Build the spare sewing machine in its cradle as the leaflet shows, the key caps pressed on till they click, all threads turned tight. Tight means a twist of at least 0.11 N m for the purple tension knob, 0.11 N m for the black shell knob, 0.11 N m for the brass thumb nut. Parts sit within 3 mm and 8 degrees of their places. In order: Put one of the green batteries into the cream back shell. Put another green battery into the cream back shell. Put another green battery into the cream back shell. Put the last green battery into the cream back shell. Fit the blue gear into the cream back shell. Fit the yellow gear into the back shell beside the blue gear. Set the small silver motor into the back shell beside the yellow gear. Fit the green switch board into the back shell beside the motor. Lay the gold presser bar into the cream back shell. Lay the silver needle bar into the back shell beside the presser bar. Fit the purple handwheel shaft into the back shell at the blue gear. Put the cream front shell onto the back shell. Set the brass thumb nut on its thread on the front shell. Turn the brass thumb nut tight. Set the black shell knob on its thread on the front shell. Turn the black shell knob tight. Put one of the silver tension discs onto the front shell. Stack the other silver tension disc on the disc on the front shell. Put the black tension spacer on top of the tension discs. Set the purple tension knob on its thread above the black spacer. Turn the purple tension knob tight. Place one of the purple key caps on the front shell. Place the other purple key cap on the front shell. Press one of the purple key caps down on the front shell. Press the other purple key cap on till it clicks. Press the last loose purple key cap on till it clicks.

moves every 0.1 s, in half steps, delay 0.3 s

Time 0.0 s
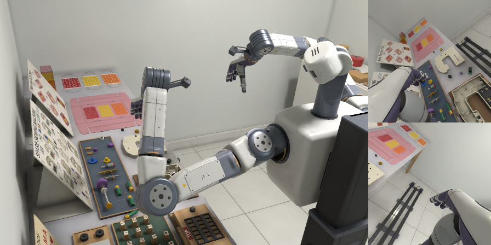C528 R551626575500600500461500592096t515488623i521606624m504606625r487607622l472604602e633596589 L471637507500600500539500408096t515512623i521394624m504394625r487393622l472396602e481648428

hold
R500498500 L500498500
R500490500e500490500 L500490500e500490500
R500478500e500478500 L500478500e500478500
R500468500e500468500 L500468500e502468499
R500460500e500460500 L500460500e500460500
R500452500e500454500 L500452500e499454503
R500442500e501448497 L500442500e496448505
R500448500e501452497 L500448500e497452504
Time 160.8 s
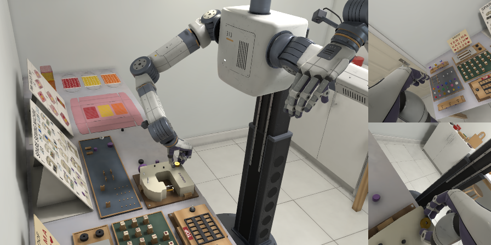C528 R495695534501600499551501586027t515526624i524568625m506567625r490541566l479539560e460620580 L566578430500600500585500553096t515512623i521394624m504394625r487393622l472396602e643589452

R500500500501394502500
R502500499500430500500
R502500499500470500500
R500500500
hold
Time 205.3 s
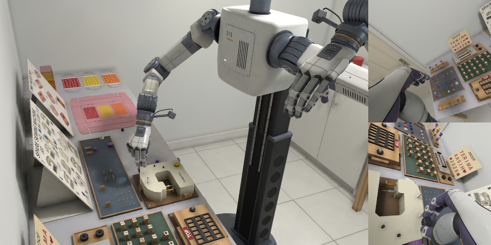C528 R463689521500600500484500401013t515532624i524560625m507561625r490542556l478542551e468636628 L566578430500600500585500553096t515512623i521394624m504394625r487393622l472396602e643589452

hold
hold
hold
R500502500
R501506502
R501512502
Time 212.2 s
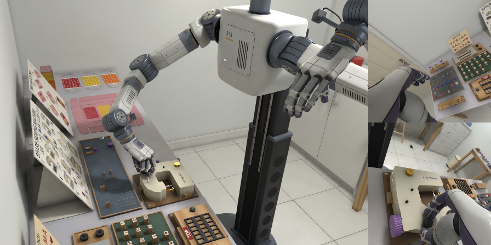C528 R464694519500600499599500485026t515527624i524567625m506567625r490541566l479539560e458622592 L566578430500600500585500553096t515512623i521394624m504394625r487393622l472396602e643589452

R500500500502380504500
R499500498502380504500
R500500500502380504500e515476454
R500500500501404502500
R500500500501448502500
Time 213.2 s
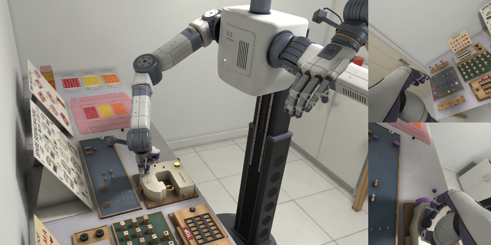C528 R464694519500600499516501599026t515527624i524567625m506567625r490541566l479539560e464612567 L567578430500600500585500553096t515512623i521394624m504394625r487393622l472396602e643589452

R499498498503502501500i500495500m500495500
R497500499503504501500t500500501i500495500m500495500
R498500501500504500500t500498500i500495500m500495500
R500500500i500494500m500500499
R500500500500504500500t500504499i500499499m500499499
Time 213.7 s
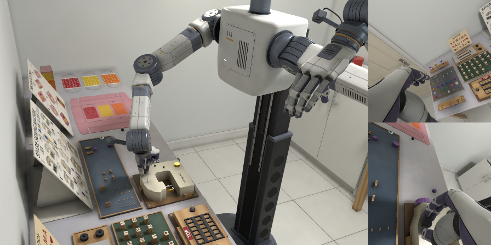C528 R464694519499600500518500598018t515529624i524562626m506562626r490541566l479539560e465613565 L567578430500600500585500553096t515512623i521394624m504394625r487393622l472396602e643589452

R499502498500510500500t500510498i499497498m500496498r500500499l500500499
R499502498500522500500t501511498i499497498r500500497l501500497
R500500500500540500500t501508499
R500500500500568500500t501508498i499495499m500495498r500500497l501500497
R500500500498596501500r500500497l500500498
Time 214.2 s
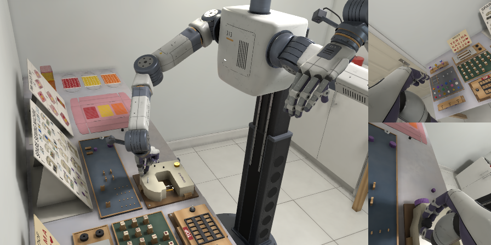C528 R463694519500600500524500597015t515530624i524559625m506560625r490541565l479540559e465613566 L566578430500600500585500553096t515512623i521394624m504394625r487393622l472396602e643589452

R500500500498612501500l500500498e477516552
R500500500500614500500r500500497l500500498
R498500501499614498500t502509498i499495498m500494498l500501498
R498500501497614499500t502511497r500501497l500501498e468524600
R498500501498614501500t502512497i499494498m499493497l500501498
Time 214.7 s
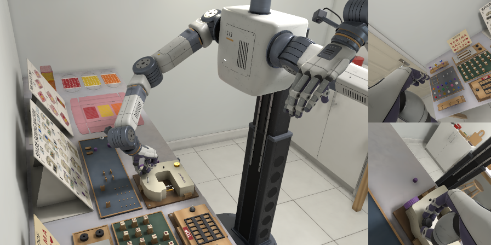C528 R464694519499600500582501558014t515530624i524559625m506561625r490540561l479540555e462617575 L567578430500600500585500553096t515512623i521394624m504394625r487393622l472396602e643588452

R498500501498616501500m499492497r500501498l500501498
R498500501498616501500e489516618
R498500501498614501500r500501499l500501499
R498500501498608501500
R498500501498600501500
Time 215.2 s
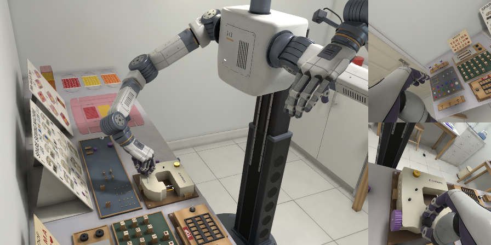C528 R464694519499600501593501463013t515532624i524559625m506561625r490541557l478541552e456623602 L567578430500600500585500553096t515512623i521394624m504394625r487393622l472396602e643589452

R501500502498596501500t502510497i498493497r499501499e530536572
R500500500498594501500e559570562
R499500503498596501500e573580546
R499500503499600503500
R499500503499604503500
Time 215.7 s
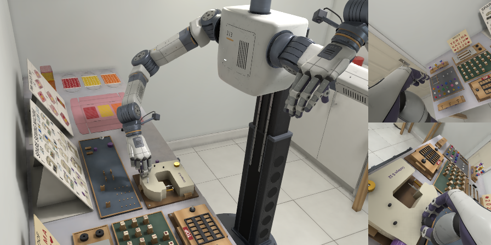C528 R464694519500600501530501405013t515531624i524559625m506560625r490543556l478542551e461630621 L567578430500600500585500553096t515512623i521394624m504394625r487393622l472396602e643589452

R498500501499610503500
R498500501501614502500
R498500501502616504500
R500500500502618504500t499511497i499493498e592556417
R500500500501616502500t499509497i499494498m500495497e571536405
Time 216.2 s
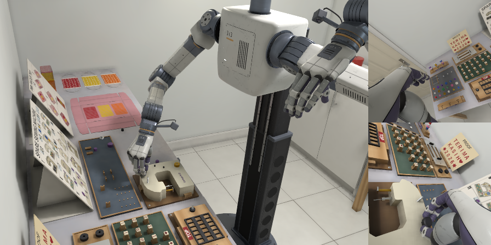C528 R464694519501600500445500416013t516531624i524559625m506560625r490543556l478542551e482648622 L567578430500600500585500553096t515512623i521394624m504394625r487393622l472396602e643589452

R500500500501616502500t499508498i499495499m500496498
R498500501501616502500t500510498m500495498e560510388
R501498502501608502500t500509498i499496499m500496498e544496394
R501498502501570502500
hold
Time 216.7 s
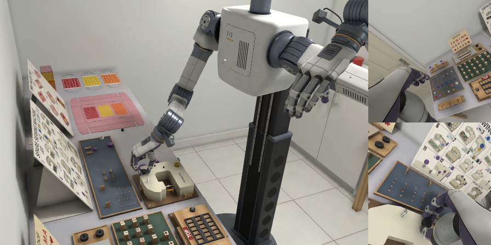C528 R463694519500600500400500501014t515530624i524559625m506559625r490543556l478542551e501657598 L566578430500600500585500553096t515512623i521394624m504394625r487393622l472396602e643589452

R500500500500506500500i499496499
hold
hold
R500500500500498500500t500504499i500498499m500498499
R500500500500496500500t500499500i500500499m500499500
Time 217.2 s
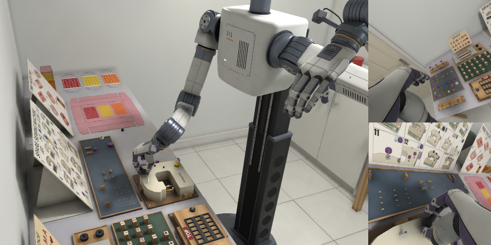C528 R463694519500600500409500542014t515530624i524559625m506560625r490543556l478542551e504656589 L566578430500600500585500553096t515512623i521394624m504394625r487393622l472396602e643588452

R500500500500494500500t500498500i500502500m500502500
R500500500500488500500t500496500i500504500m500504500
R500500500500470500500t500495500i500508500m500506500r500499502l500499501e480502531
R500500500500450500500t500497500m500506500r501497503l501498505
R498498501500424500500t501500500m500503500r500498506l500499503
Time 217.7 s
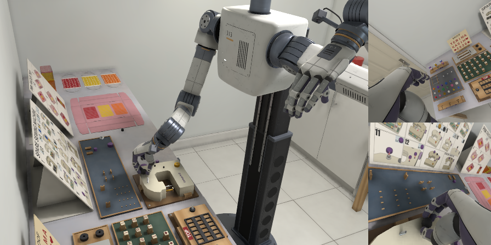C528 R463694519500600500408500539017t515528624i524560625m506561625r490543556l478542551e504656591 L566578430500600500585500553096t515512623i521394624m504394625r487393622l472396602e643589452

R500500500500402500500t500501500r500499504l501499505e443488595
R501500502500388500500t500501500l501499504
R501500502500384500500r500500502
R501500502499386498500r500500502l500499502e414450587
R500500500499386498500r500500502
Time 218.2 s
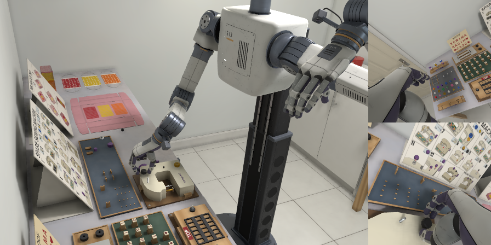C528 R463694519499600500402499481027t515526624i524568625m506567625r490540561l478540556e492654609 L567578430500600500585500553096t515512623i521394624m504394625r487393622l472396602e643588452

R499498498499386498500r500500502l500500501
R499498498499386498500r500500502
R498498501499394498500r500500502
R496498502499404498500
R496498500499408498500
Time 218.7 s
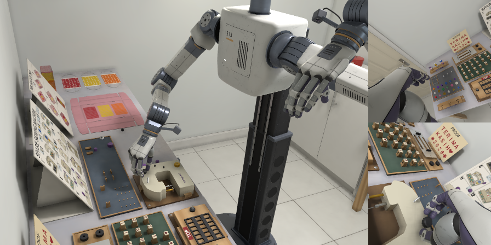C528 R464694519499600501462501408027t515526624i524568625m506567625r490540564l478539559e471639624 L567578430500600500585500553096t515512623i521394624m504394625r487393622l472396602e643589452

R496498497499408498500e455448456
R496498497499408498500
R498498496499400498500
R501500497501392497500
R501498497501386497500
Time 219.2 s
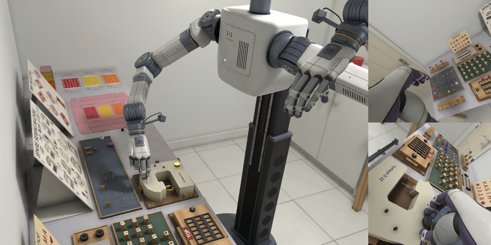C528 R463694519499600501542501409027t515526624i524568625m506567625r490540566l478539559e457625617 L566578430500600500585500553096t515512623i521394624m504394625r487393622l472396602e643589452

R501498497500386500500
R502498499500386500500
R502500499502384499500e516468382
R500500500503384501500
R497498499503384501500e527466396
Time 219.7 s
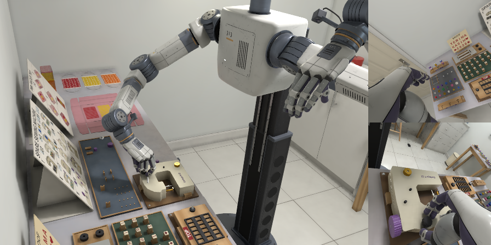C528 R463694519499600499598501480027t515526624i524568625m506567625r490540566l478539559e458622593 L566578430500600500585500553096t515512623i521394624m504394625r487393622l472396602e643589452

R500500500503386501500
R500498500501384502500
R500500500501386502500e518478452
R498500501501392502500
R497500499503430501500
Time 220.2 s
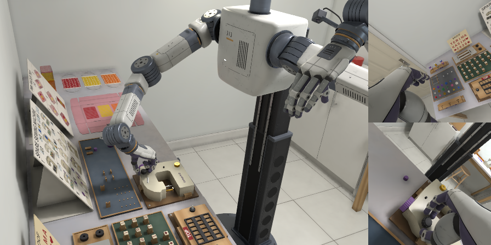C528 R464694519500600500571500571027t515526624i524568625m506567625r490540566l478539559e464615570 L566578430500600500585500553096t515512623i521394624m504394625r487393622l472396602e643589452

R500500500503470501500
hold
hold
hold
R499500498497502499500t500505500i500496500m500495500
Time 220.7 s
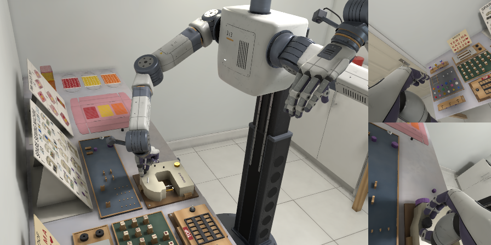C528 R463694519500600501517499599027t515526624i524568625m506567625r490540566l478539559e465613565 L567578430500600500585500553096t515512623i521394624m504394625r487393622l472396602e643589452

R501500497497504499500
Rt500505500i499496500m500495500
Rt500505500i499496500m500495500
R500500500500502500500t500502500i500496500m500498500
R500500500500504500500t500499500i500496500m500501500
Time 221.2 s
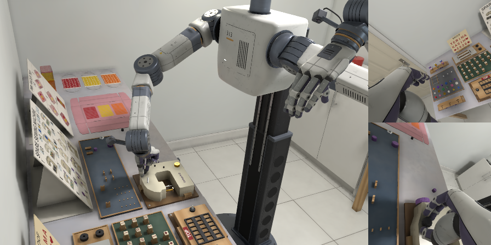C528 R463694519500600500519500598018t515530625i524564625m506563625r490540566l478539559e465613566 L567578430500600500585500553096t515512623i521394624m504394625r487393622l472396602e643589452

R500500500500506500500t500505499i500499500m500497499
R500500500500510500500t501510497i499498499m500495498r500501498l501500498
R500500500500522500500t501511497m500494498r500500497
R500500500500540500500i499497499r500500497l501500497
R500500500500570500500i499496499m500494498r500500497
